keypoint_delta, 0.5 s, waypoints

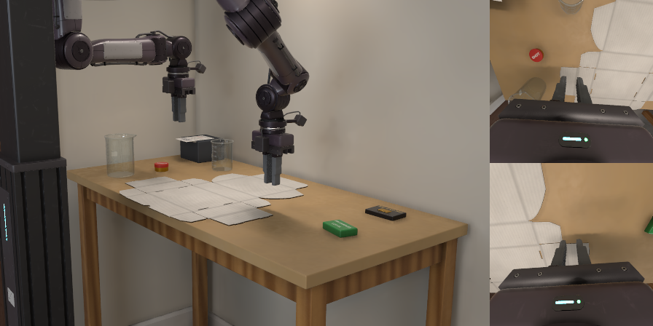R 70 372 1538, 0 100 0, 62 0 -78, 19. L -197 263 1873, 1 100 0, 62 -1 -78, 19. Base. Camera 450, 0 21 98, 100 0 0

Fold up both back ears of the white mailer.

R500517500 L502552499 B500500500
